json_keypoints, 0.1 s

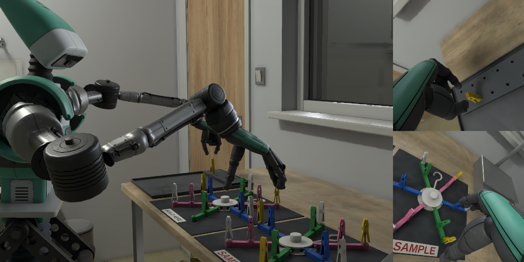R 524 -285 187, 0 0 -100, 100 0 0, 96, tips 15 -12 123, 21 106 124, 4 106 125, -13 107 122, -28 104 102. L 590 583 112, 1 0 -100, -96 -27 0, 14, tips 15 -27 125, 15 -67 125, 7 -44 74, -10 -40 66, -22 -39 60. Base. Camera 248 -1278 441, 15 98 -13, 99 -15 -2
{"right": {"points": [524.3, -285.0, 306.6, 466.0, -285.0, 186.7, 582.0, -284.9, 186.5], "thumb": [14.9, -12.0, 123.1], "index": [21.1, 105.6, 124.2], "middle": [3.9, 106.3, 125.3], "ring": [-12.5, 106.7, 121.6], "little": [-28.2, 104.4, 102.2]}, "left": {"points": [588.8, 583.3, 231.7, 573.4, 578.3, 111.7, 605.7, 587.4, 111.8], "thumb": [14.7, -26.7, 124.5], "index": [15.0, -66.9, 125.4], "middle": [6.6, -43.6, 73.6], "ring": [-9.9, -40.4, 65.8], "little": [-21.6, -39.0, 59.6]}, "base": [0.0, 0.0, 0.000]}

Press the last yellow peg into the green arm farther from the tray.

{"right": {"points": [524.3, -285.1, 306.5, 466.1, -285.1, 186.6, 582.1, -285.0, 186.4]}, "left": {"points": [592.0, 582.6, 216.3, 575.8, 578.1, 96.3, 607.9, 587.2, 96.3], "thumb": [14.8, -26.3, 124.5], "index": [14.9, -66.6, 125.4], "middle": [6.5, -43.4, 73.5], "ring": [-10.0, -40.4, 66.0], "little": [-21.0, -39.2, 59.1]}}
